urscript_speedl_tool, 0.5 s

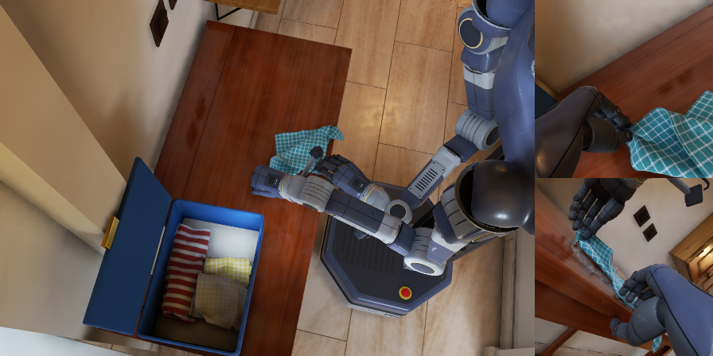R 189 1240 511, -45 72 53, -65 -67 36, 36, tips 15 25 124, 21 77 125, 4 74 126, -12 70 122, -27 72 109. L 18 1203 483, -7 96 28, 93 17 -32, 0, tips 13 -41 125, 21 -51 126, 4 -49 126, -12 -47 122, -28 -49 109. Base. Camera 1233, 2 93 37, 100 -2 0

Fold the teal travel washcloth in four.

speedl(in_tool([-0.004, -0.002, -0.014, 0.00, 0.00, 0.00]), a=5) # right
rq_move(234) # right
set_thumb([-0.001, 0.005, 0.000]) # right
set_index([0.000, -0.008, -0.001]) # right
set_middle([0.000, -0.010, -0.002]) # right
set_ring([0.000, -0.010, 0.000]) # right
set_little([-0.001, -0.010, 0.000]) # right
speedl(in_tool([0.001, 0.001, -0.001, 0.00, 0.00, 0.00]), a=5) # left
rq_move(255) # left
set_thumb([0.000, 0.000, 0.000]) # left
set_index([0.000, 0.000, 0.000]) # left
set_middle([0.000, 0.000, 0.000]) # left
set_ring([0.000, 0.000, 0.000]) # left
set_little([0.000, 0.000, 0.000]) # left
set_base([0.000, 0.000, 0.000])
